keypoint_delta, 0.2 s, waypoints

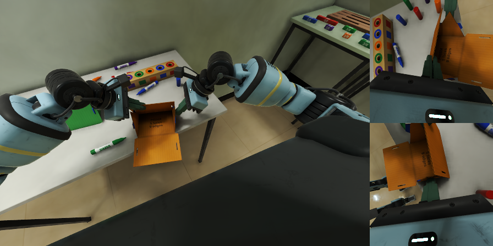R -23 409 314, -57 82 -8, -14 0 99, 0. L -152 379 314, 48 78 41, 13 40 -91, 1. Base. Camera 469, 0 84 54, 100 0 0

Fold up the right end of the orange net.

R496500500500500500500500500 L500503500501498505502501497 B500500500
